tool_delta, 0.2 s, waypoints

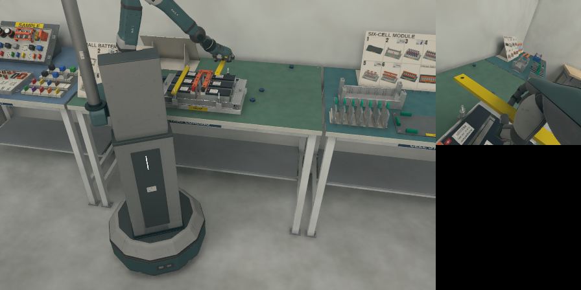R 20 879 1759, 4 92 39, 100 -1 -7, 11, tips 19 28 107, 18 63 108, 6 45 63. Base. Camera 1947, -1 63 78, 100 1 0

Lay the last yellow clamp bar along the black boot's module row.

R485499532500500500489t500503498i502492495m500500500 B500500500
